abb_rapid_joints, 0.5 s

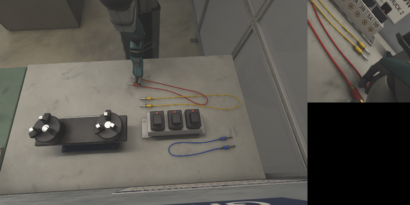R joints 25 87 126 -70 -9, 330 -114 6, -3 -9 -100, 95 -31 0, 17, tips 17 24 107, 17 67 108, 6 43 74. Torso joints 890. Base. Camera 829 -185 844, -38 11 -92, 31 95 -1
MoveAbsJ [24.7,87.2,125.8,-70.4,-8.6], vmax, fine, tool0;
g_MoveTo 16.7;
Set_thumb [16.7,23.7,106.8];
Set_index [17.1,67.3,108.0];
Set_middle [6.2,43.5,74.2];
Set_torso [889.6];
Set_base [0.0,0.0,0.0];

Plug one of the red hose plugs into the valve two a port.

MoveAbsJ [24.6,89.6,123.2,-70.2,-8.4], vmax, fine, tool0;
g_MoveTo 8.4;
Set_thumb [17.3,30.9,104.4];
Set_index [17.8,60.6,105.1];
Set_middle [6.2,43.4,70.8];
Set_base [0.1,0.0,0.0];
